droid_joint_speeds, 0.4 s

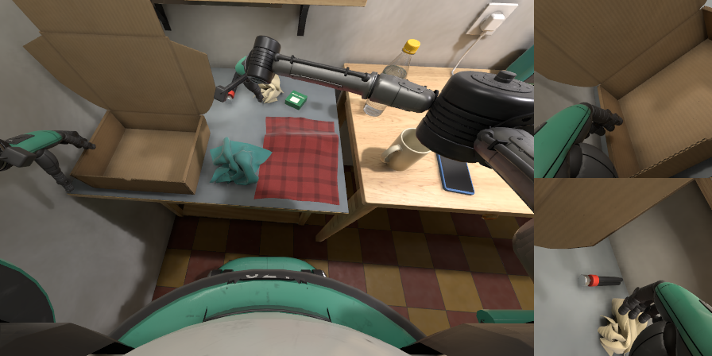R joints 79 16 -86 79 31 -58 39, 628 38 126, 26 -19 -95, 84 53 12, 55, tips 15 16 125, 21 85 126, 4 88 125, -12 90 122, -28 92 108. L joints -17 34 39 121 51 -76 -10, 381 459 115, 0 0 -100, -100 0 0, 96, tips 15 12 123, 21 -106 124, 4 -106 125, -13 -107 122, -28 -104 102. Torso joints 231. Base. Head 0 55. Camera 129 0 541, 45 0 -89, 0 -100 0

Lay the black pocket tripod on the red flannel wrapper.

[0.06, -0.02, -0.17, -0.12, 0.02, 0.41, -0.48, 0.27, 0.000, -0.003, -0.001, 0.000, 0.000, 0.000, 0.000, 0.000, 0.000, 0.000, 0.000, 0.000, 0.000, 0.000, 0.000, 0.00, 0.00, 0.00, 0.00, 0.00, 0.00, 0.00, 0.00, 0.000, 0.000, 0.000, 0.000, 0.000, 0.000, 0.000, 0.000, 0.000, 0.000, 0.000, 0.000, 0.000, 0.000, 0.000, 0.000, 0.000, 0.000, 0.000, 0.00, 0.00]
